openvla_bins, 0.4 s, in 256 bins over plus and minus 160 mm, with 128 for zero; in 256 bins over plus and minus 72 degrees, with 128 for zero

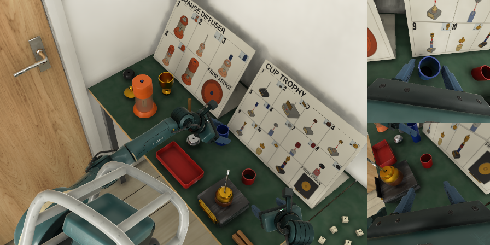R 256 256 1290, -21 -15 97, 96 -24 17, 71. L 138 36 1488, 69 24 69, 31 76 -57, 67. Base. Camera 2021, 0 -60 -80

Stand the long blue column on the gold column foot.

128 128 128 128 128 128 166 128 128 128 128 128 128 28 128 128 128
